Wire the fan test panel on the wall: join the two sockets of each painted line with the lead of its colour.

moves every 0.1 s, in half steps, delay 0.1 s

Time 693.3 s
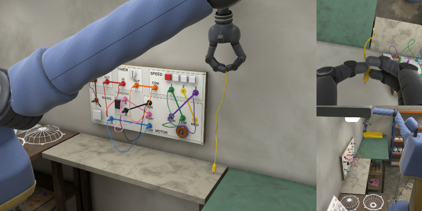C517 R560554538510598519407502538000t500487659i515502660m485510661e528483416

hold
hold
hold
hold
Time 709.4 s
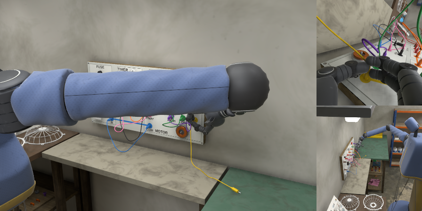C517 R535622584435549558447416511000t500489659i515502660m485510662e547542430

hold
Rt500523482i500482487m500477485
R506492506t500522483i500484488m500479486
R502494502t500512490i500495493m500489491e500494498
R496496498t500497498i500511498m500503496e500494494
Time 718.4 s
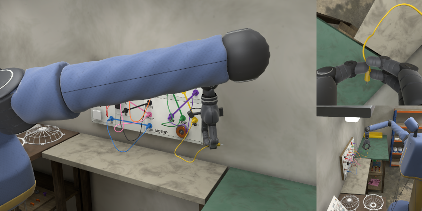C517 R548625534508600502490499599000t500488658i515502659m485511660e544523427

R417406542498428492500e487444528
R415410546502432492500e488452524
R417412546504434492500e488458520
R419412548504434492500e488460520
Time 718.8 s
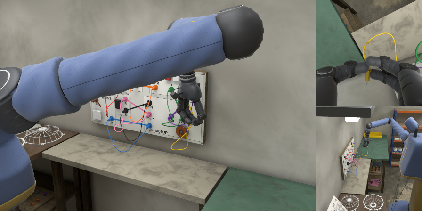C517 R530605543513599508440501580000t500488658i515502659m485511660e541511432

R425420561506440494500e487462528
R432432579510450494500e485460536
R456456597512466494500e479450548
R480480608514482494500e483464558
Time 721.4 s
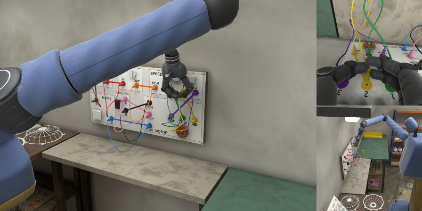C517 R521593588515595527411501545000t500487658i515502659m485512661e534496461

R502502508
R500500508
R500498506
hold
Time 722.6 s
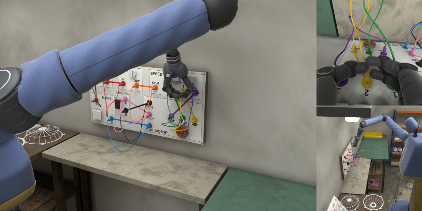C517 R522593590515595527411501546000t500488659i515502659m485512661e533496463

R502482510t500524482m500477486
R504490514
R508490516502500498500
R510490518
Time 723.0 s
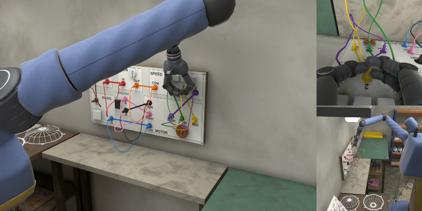C517 R522591591514595526411501546000t500488659i515502660m485512661e532494464

R506492516
Rt500524481i500481486m500476485
hold
hold
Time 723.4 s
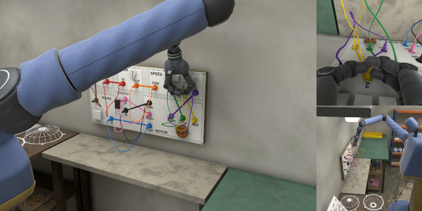C517 R523591592515595527411501545000t500488659i515502660m485512662e532495465

hold
hold
R500494506t500522483i500484488m500479486
R498496500t500510492i500497495m500490493
R496496500t500495499i500513499m500503497
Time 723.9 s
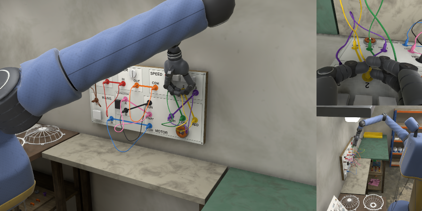C517 R523591592515595527411501545000t500488659i515502660m485512661e532495465

Rt500490501i500518501m500508499
Rt500489501i500519502m500510500
R496494496t500491501i500511502m500507501
R490484484t500497499i500503500m500502500
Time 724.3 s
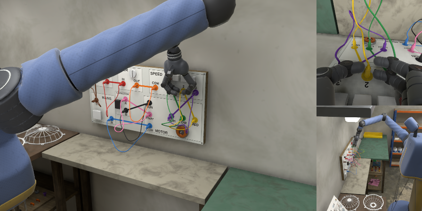C517 R523591593515595527411501545019t500478660i515520660m485520660e532495465

R483474470t500501499
R469472451
R459476439e505494452
R451476445502500498500e503492456
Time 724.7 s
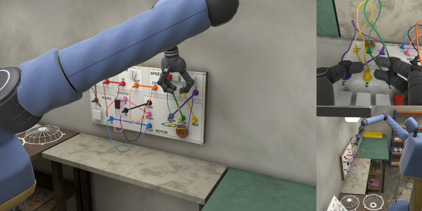C517 R519586584515595528411501546021t500478658i515521660m485521660e533494458

R443472461504500496500e501490470
R434466483506502494500e494484492
R424456501508502492500e486474508
R408446510512502490500e478462518
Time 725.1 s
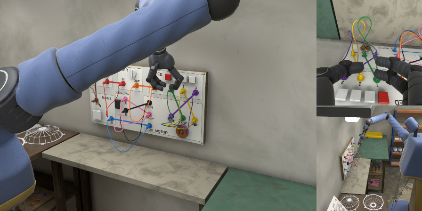C517 R506580578519593532412502547020t500478658i515521660m485521660e532490452

R394436512516502488500e470450525
R388430510516502488500e461442533
R386432510516502486500e451434541
R388434510516502486500e443432545
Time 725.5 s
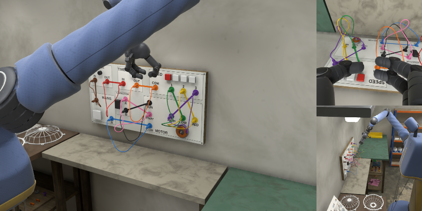C517 R484566580528586543413505549020t500478658i515521660m485521660e524478459

R392436512516500488500e435428541
R406444510514500490500e418410522
R422452507512500490500e400396504
R440462503508500492500e420424498
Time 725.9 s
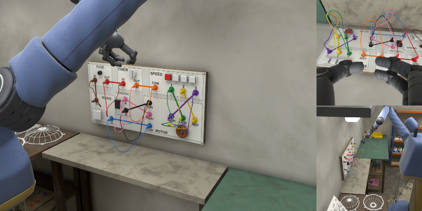C517 R461552583538576553414508550020t500478658i515521660m485521660e501452468

R456474501506500496500e458464503
R480486502
hold
hold
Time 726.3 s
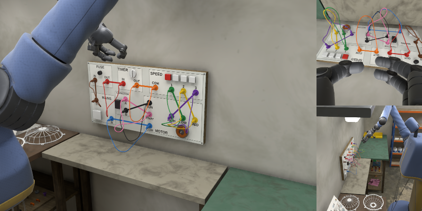C517 R456549583539574555414508551020t500478658i515521660m485521660e494446468

hold
hold
hold
R494498500
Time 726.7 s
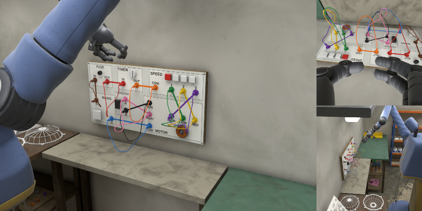C517 R455549583539574555414508551020t500478658i515521660m485521660e494446468

R494496500
hold
hold
R494498498
hold
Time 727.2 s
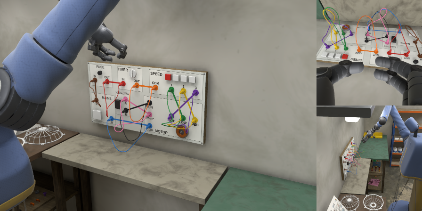C517 R455549583539574555414508551020t500478658i515521660m485521660e494446469

hold
hold
hold
hold
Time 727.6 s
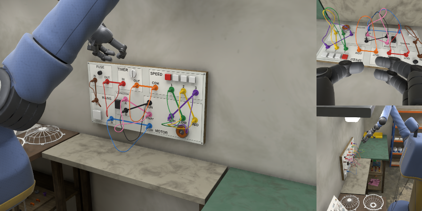C517 R455549583539574555414508551020t500478658i515521660m485521660e494446469

hold
hold
hold
hold
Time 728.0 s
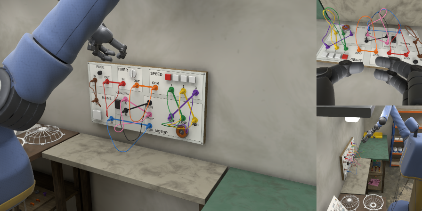C517 R455549583539574555414508551020t500478658i515521660m485521660e494446469

done
